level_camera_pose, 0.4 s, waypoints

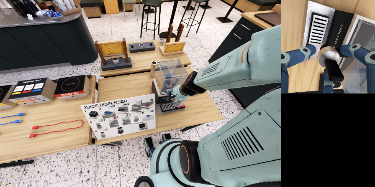R 220 552 295, -4 97 24, 7 -23 97, 49, tips 0 -32 147, 29 17 147, -28 17 146. Base. Camera 739, 0 86 51, 100 0 0
R555638324496597524507477597049t500500500i500500500m500500500 B500500500

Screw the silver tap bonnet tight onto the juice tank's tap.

R555638324496598522469478593049t500500499
